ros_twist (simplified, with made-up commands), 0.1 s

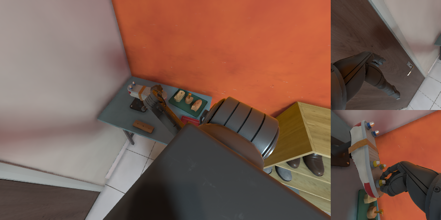R 464 -426 959, 0 -53 -85, 84 -46 28, 4, tips 11 28 104, 23 53 106, 4 36 100, -9 35 47, -18 35 42. L 365 434 1552, 0 0 -100, -100 0 0, 81, tips 13 10 103, 18 -89 104, 3 -89 105, -11 -90 102, -24 -88 86. Base. Head -50 54. Camera 98 -55 1523, 38 -44 -81, -76 -65 0

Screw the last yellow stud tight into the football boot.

right_twist: {linear: {x: 0.000, y: 0.000, z: 0.000}, angular: {x: 0.00, y: 0.00, z: 0.00}}
right_gripper: {position: 0.015}
right_thumb: {thumb_x: 0.011, thumb_y: -0.063, thumb_z: 0.005}
right_index: {index_x: -0.008, index_y: 0.061, index_z: 0.003}
right_middle: {middle_x: 0.009, middle_y: 0.131, middle_z: 0.025}
right_ring: {ring_x: 0.004, ring_y: -0.004, ring_z: 0.031}
right_little: {little_x: -0.003, little_y: -0.020, little_z: 0.021}
left_twist: {linear: {x: 0.000, y: 0.000, z: 0.000}, angular: {x: 0.00, y: 0.00, z: 0.00}}
left_gripper: {position: 0.081}
left_thumb: {thumb_x: 0.000, thumb_y: 0.000, thumb_z: 0.000}
left_index: {index_x: 0.000, index_y: 0.000, index_z: 0.000}
left_middle: {middle_x: 0.000, middle_y: 0.000, middle_z: 0.000}
left_ring: {ring_x: 0.000, ring_y: 0.000, ring_z: 0.000}
left_little: {little_x: 0.000, little_y: 0.000, little_z: 0.000}
cmd_vel: {linear: {x: 0.000, y: 0.000}, angular: {z: 0.00}}
head: {pan: 0.00, tilt: 0.00}
